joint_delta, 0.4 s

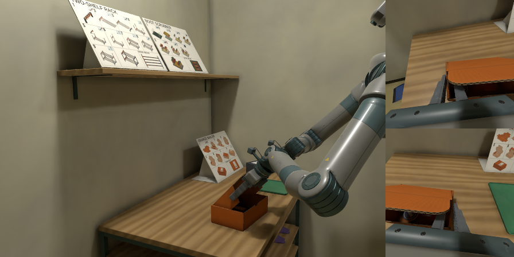R joints 45 17 -84 112 4 -102 94, 572 -23 956, 67 -11 -73, -19 -98 -3, 20. L joints 28 41 -56 119 11 -71 57, 607 188 957, 67 -12 -73, -14 -99 3, 20. Torso joints 903. Base. Camera 188 1375 1412, 45 -88 -13, -89 -45 -2

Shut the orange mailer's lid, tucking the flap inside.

R501529519626530430488500 L512543510627548409493500 B500500500
